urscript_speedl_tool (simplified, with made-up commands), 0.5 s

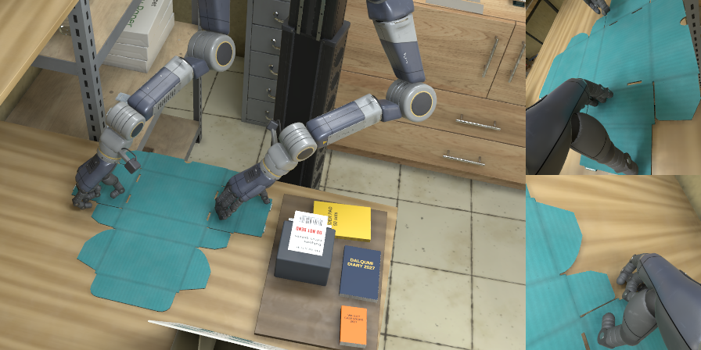R -308 1312 1078, 13 99 2, -88 13 -45, 29, tips 16 16 107, 16 77 108, 6 44 74, -10 40 67, -21 39 60. L 32 1306 1087, 0 100 0, 97 0 26, 96, tips 15 12 123, 21 -106 124, 4 -106 125, -13 -107 122, -28 -104 102. Base. Camera 2174, 5 74 67, 100 -6 0

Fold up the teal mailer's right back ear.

right: speedl(in_tool([-0.002, 0.002, 0.025, 0.00, 0.00, 0.00]), a=5)
right: rq_move(178)
right: set_thumb([0.000, 0.000, 0.000])
right: set_index([0.000, 0.000, 0.000])
right: set_middle([0.000, 0.000, 0.000])
right: set_ring([0.000, 0.000, 0.000])
right: set_little([0.000, 0.000, 0.000])
left: speedl(in_tool([-0.001, 0.001, 0.022, 0.00, -0.01, 0.00]), a=5)
left: rq_move(0)
left: set_thumb([0.000, 0.000, 0.000])
left: set_index([0.000, 0.000, 0.000])
left: set_middle([0.000, 0.000, 0.000])
left: set_ring([0.000, 0.000, 0.000])
left: set_little([0.000, 0.000, 0.000])
set_base([0.000, 0.000, 0.000])
